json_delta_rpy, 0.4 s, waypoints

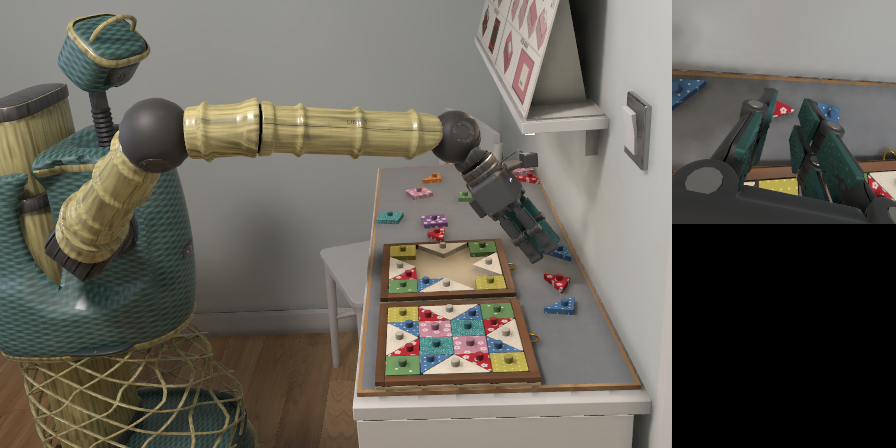R 992 -371 90, 60 -11 -80, -17 -99 0, 25. Base. Camera 904 -1588 629, -19 91 -37, 98 17 -9

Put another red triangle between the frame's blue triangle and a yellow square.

{"arm": {"position": {"x": 40.2, "y": 6.6, "z": -10.5}, "rotation": {"roll": -0.1, "pitch": -0.8, "yaw": 4.6}}}
